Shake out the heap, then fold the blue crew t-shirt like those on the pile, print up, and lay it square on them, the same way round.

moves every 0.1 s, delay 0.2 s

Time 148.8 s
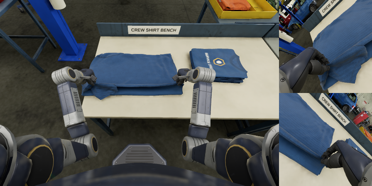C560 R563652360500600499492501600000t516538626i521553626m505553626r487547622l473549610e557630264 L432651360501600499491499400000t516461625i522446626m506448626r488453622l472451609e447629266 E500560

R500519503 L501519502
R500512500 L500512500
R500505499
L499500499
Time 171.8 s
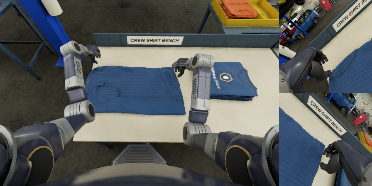C560 R562645375499600501492499600029t515525624i521569625m504569625r488570622l472571609e560625278 L433643402503599513483514402033t515477624i521429626m504429625r488429621l472426609e443614297 E500560

R493509529503502500500 L503510501498495501500
R493509529504502500500 L504511501498495501500
R493509529504502500500 L504511502499495500500
R493509528503502500500 L503511501499495500500
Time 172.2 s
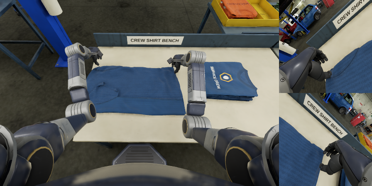C560 R559649387499600504494496600035t515522624i521572625m504572625r487573622l472575609e559622284 L434648402501599511489511401036t515479624i521428626m504428625r488427621l472425609e444614297 E500560

R494507523503501500500 L502508501499496500500
R495505517 L501506500499498500500
R498502508502501500500 L501502500500499501500
hold
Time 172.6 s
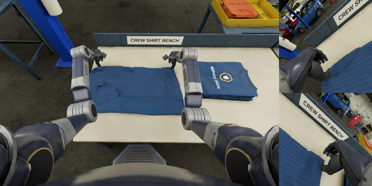C560 R556653399499600508496492600035t515522624i521572625m504572625r487573622l472575609e559618292 L436653403501600509496509400036t515479624i521428626m504428625r488427621l472425609e446614297 E500560

L501499498500500500500
hold
hold
R500499500
